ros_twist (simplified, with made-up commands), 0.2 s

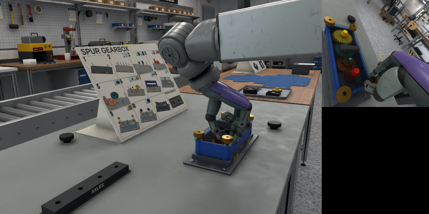R 651 29 923, -1 0 -100, -49 -87 0, 11, tips 26 34 120, 23 60 122, 6 60 123, -7 29 64, -17 31 57. Base. Camera 303 483 1137, 77 -59 -25, -62 -79 -2

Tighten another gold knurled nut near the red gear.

twist: {linear: {x: 0.002, y: 0.000, z: -0.001}, angular: {x: -0.01, y: -0.03, z: 0.14}}
gripper: {position: 0.000}
thumb: {thumb_x: -0.001, thumb_y: -0.053, thumb_z: 0.021}
index: {index_x: 0.005, index_y: 0.024, index_z: 0.010}
middle: {middle_x: -0.001, middle_y: 0.030, middle_z: 0.016}
ring: {ring_x: 0.000, ring_y: 0.000, ring_z: 0.000}
little: {little_x: 0.000, little_y: 0.000, little_z: 0.000}
cmd_vel: {linear: {x: 0.000, y: 0.000}, angular: {z: 0.00}}
